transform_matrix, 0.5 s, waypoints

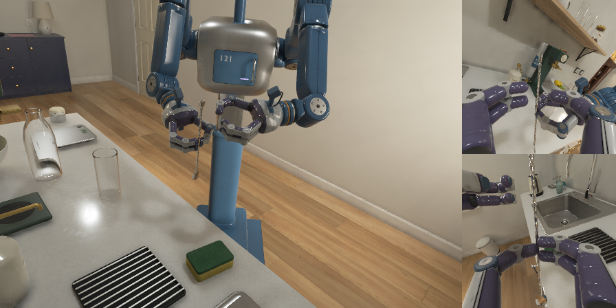R 652 -74 231, 76 53 -38, 52 -84 -15, 0, tips 0 -10 129, 12 6 130, -12 6 130. L 668 -30 311, 32 -95 -6, -86 -32 40, 30, tips 0 24 130, 12 -23 131, -12 -23 131. Camera 1294 -7 548, -89 2 -46, -2 100 9
right matrix: 0.400 0.516 0.758 0.652 0.077 -0.843 0.533 -0.074 0.913 -0.155 -0.376 0.231; gripper: 0.000; thumb: 0.000 -0.010 0.129; index: 0.012 0.006 0.130; middle: -0.012 0.006 0.130
left matrix: 0.399 -0.860 0.319 0.668 0.074 -0.316 -0.946 -0.030 0.914 0.401 -0.062 0.311; gripper: 0.030; thumb: 0.000 0.024 0.130; index: 0.012 -0.023 0.131; middle: -0.012 -0.023 0.131

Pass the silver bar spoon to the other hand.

right matrix: 0.401 0.516 0.758 0.652 0.077 -0.843 0.533 -0.072 0.913 -0.155 -0.377 0.231; thumb: 0.000 -0.005 0.126; index: 0.012 0.003 0.128; middle: -0.012 0.003 0.129
left matrix: 0.399 -0.860 0.319 0.667 0.074 -0.317 -0.946 -0.030 0.914 0.401 -0.062 0.312
